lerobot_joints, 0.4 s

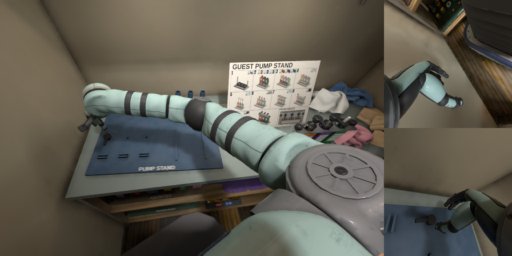R joints 73 16 -57 65 62 -74 59, 607 45 916, 0 0 -100, 92 39 0, 42, tips 13 12 104, 20 66 106, 5 67 105. L joints -37 9 -4 86 9 -42 3, 24 326 526, -48 23 -85, -86 5 50, 39, tips 13 -4 104, 12 -75 105, 6 -36 62. Torso joints 269. Base. Head -31 46. Camera 110 -41 1391, 52 -36 -77, -52 -85 5
{"right_j1.pos": 72.8, "right_j2.pos": 16.2, "right_j3.pos": -56.5, "right_j4.pos": 64.7, "right_j5.pos": 62.5, "right_j6.pos": -74.2, "right_j7.pos": 58.8, "right_grip.pos": 52, "right_thumb_x.pos": 12.6, "right_thumb_y.pos": 11.6, "right_thumb_z.pos": 104.5, "right_index_x.pos": 19.5, "right_index_y.pos": 66.4, "right_index_z.pos": 105.6, "right_middle_x.pos": 5.2, "right_middle_y.pos": 66.6, "right_middle_z.pos": 105.0, "left_j1.pos": -37.0, "left_j2.pos": 8.6, "left_j3.pos": -4.4, "left_j4.pos": 86.4, "left_j5.pos": 8.9, "left_j6.pos": -42.5, "left_j7.pos": 2.6, "left_grip.pos": 48, "left_thumb_x.pos": 13.1, "left_thumb_y.pos": -4.0, "left_thumb_z.pos": 104.1, "left_index_x.pos": 12.3, "left_index_y.pos": -75.1, "left_index_z.pos": 105.2, "left_middle_x.pos": 5.5, "left_middle_y.pos": -36.3, "left_middle_z.pos": 62.1, "t1.pos": 269.1, "forward.pos": 0.0, "left.pos": 0.0, "turn_left.pos": 0.0, "pan.pos": -31.4, "tilt.pos": 46.0}

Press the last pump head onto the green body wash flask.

{"right_j1.pos": 72.1, "right_j2.pos": 15.8, "right_j3.pos": -56.9, "right_j4.pos": 63.9, "right_j5.pos": 61.3, "right_j6.pos": -72.7, "right_j7.pos": 58.3, "right_grip.pos": 53, "right_thumb_x.pos": 12.5, "right_thumb_y.pos": 11.4, "right_thumb_z.pos": 104.5, "right_index_x.pos": 19.5, "right_index_y.pos": 66.4, "right_index_z.pos": 105.6, "right_middle_x.pos": 5.2, "right_middle_y.pos": 66.4, "right_middle_z.pos": 105.5, "left_j1.pos": -37.0, "left_j2.pos": 8.6, "left_j3.pos": -4.4, "left_j4.pos": 86.4, "left_j5.pos": 8.9, "left_j6.pos": -42.5, "left_j7.pos": 2.6, "left_grip.pos": 49, "left_thumb_x.pos": 13.0, "left_thumb_y.pos": -4.1, "left_thumb_z.pos": 104.1, "left_index_x.pos": 12.3, "left_index_y.pos": -75.2, "left_index_z.pos": 105.2, "left_middle_x.pos": 5.5, "left_middle_y.pos": -36.3, "left_middle_z.pos": 62.1, "t1.pos": 269.2, "forward.pos": 0.0, "left.pos": -0.1, "turn_left.pos": 0.0, "pan.pos": -31.3, "tilt.pos": 46.0}
